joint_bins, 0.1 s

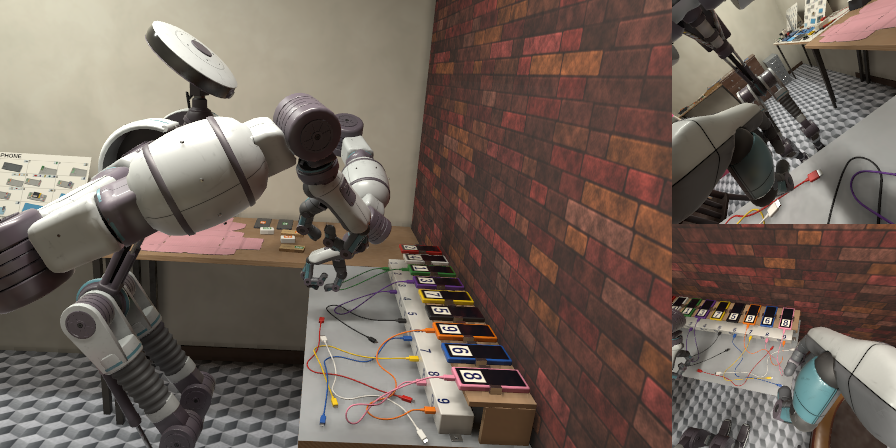R joints 150 100 -98 116 -70 94 -140, 452 -490 411, -33 48 -81, 90 -8 -42, 9, tips 24 37 133, 26 79 135, 8 54 93. L joints 123 21 -117 108 -50 78 65, 465 -2 106, -6 0 -100, 99 -11 -6, 3, tips 24 -41 133, 27 -75 136, 9 -54 93. Torso joints 463. Base. Camera 435 -1366 707, 4 96 -28, 100 -2 6

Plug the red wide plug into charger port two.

128 128 128 127 129 128 127 19 128 128 128 128 128 128 128 128 128 125 126 126 126 126 122 134 6 128 128 128 128 128 128 128 128 128 128 128 128 128
